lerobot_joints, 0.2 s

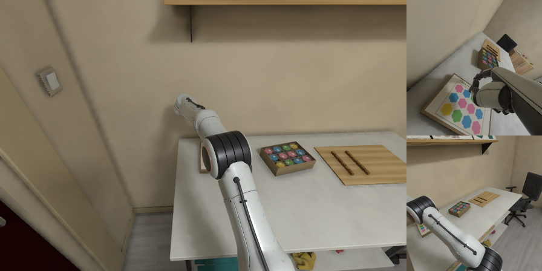R joints -16 50 56 -69 106 80, 753 62 73, 1 0 -100, -4 -100 0, 0, tips 47 109 137, 41 157 172, 8 57 92, -14 53 84, -31 53 77. Torso joints 418. Base. Camera 29 153 699, 80 -4 -60, -5 -100 0
{"j1.pos": -16.1, "j2.pos": 49.5, "j3.pos": 56.1, "j4.pos": -68.6, "j5.pos": 106.1, "j6.pos": 80.4, "grip.pos": 0, "thumb_x.pos": 47.0, "thumb_y.pos": 109.0, "thumb_z.pos": 137.0, "index_x.pos": 40.8, "index_y.pos": 156.6, "index_z.pos": 172.0, "middle_x.pos": 7.9, "middle_y.pos": 56.8, "middle_z.pos": 92.0, "ring_x.pos": -14.1, "ring_y.pos": 53.4, "ring_z.pos": 83.6, "little_x.pos": -31.0, "little_y.pos": 53.2, "little_z.pos": 77.1, "t1.pos": 418.3, "forward.pos": 0.0, "left.pos": 0.0, "turn_left.pos": 0.0}

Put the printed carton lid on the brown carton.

{"j1.pos": -16.1, "j2.pos": 49.5, "j3.pos": 56.2, "j4.pos": -68.5, "j5.pos": 106.1, "j6.pos": 80.4, "grip.pos": 58, "thumb_x.pos": 36.0, "thumb_y.pos": 1.0, "thumb_z.pos": 179.0, "index_x.pos": 32.8, "index_y.pos": 177.6, "index_z.pos": 156.0, "middle_x.pos": 6.9, "middle_y.pos": 102.8, "middle_z.pos": 154.0, "ring_x.pos": -17.1, "ring_y.pos": 77.4, "ring_z.pos": 141.6, "little_x.pos": -31.0, "little_y.pos": 56.2, "little_z.pos": 117.1, "t1.pos": 418.3, "forward.pos": 0.0, "left.pos": 0.0, "turn_left.pos": 0.0}
